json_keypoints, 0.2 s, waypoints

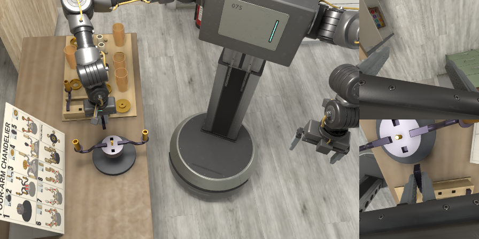R 492 -419 164, 0 1 -100, 51 -86 0, 11. L 506 291 444, 0 0 -100, 0 100 0, 110. Base. Camera 1109 33 1369, -52 -13 -85, -34 94 6
{"right": {"points": [491.2, -419.6, 283.6, 483.8, -405.4, 163.7, 499.6, -432.3, 163.5]}, "left": {"points": [505.9, 290.5, 564.4, 505.8, 355.6, 444.4, 505.9, 225.6, 444.3]}, "base": [0.0, 0.0, 0.000]}

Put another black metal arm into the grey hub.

{"right": {"points": [508.0, -387.3, 288.4, 503.3, -378.5, 168.4, 513.8, -395.8, 168.4]}, "left": {"points": [506.0, 291.0, 564.3, 505.8, 356.1, 444.3, 505.9, 226.1, 444.3]}, "base": [0.2, 0.0, 0.000]}
